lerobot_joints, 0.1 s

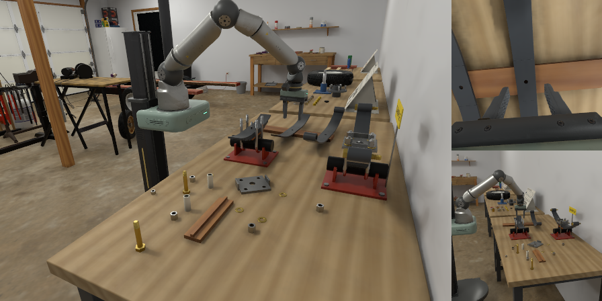R joints 13 50 43 95 -42 53 -35, 572 155 884, -1 -1 -100, -99 15 1, 59. Torso joints 533. Base. Camera 825 -1080 1216, -40 84 -37, 91 42 -3
{"j1.pos": 13.3, "j2.pos": 50.3, "j3.pos": 43.4, "j4.pos": 94.8, "j5.pos": -41.6, "j6.pos": 53.0, "j7.pos": -35.3, "grip.pos": 54, "t1.pos": 533.4, "forward.pos": 0.0, "left.pos": 0.0, "turn_left.pos": 0.0}

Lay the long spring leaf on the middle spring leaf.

{"j1.pos": 11.8, "j2.pos": 52.9, "j3.pos": 41.9, "j4.pos": 94.5, "j5.pos": -43.7, "j6.pos": 50.7, "j7.pos": -33.6, "grip.pos": 54, "t1.pos": 533.7, "forward.pos": 0.0, "left.pos": -0.1, "turn_left.pos": 0.0}
